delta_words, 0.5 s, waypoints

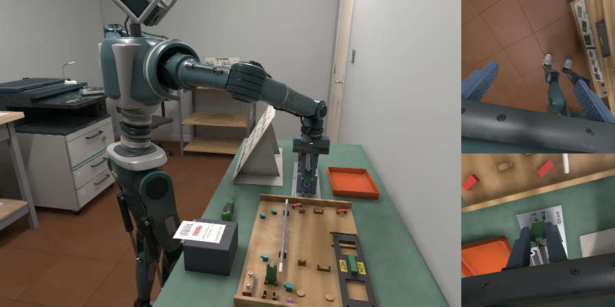R 252 427 958, 0 100 0, -98 0 21, 21. L -267 262 1644, 0 100 0, 62 0 -78, 110. Base. Camera 532, 0 35 94, 100 1 0

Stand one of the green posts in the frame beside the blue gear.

R down 33 away 1 tipaway 0 close 21 L right 0 B500500500
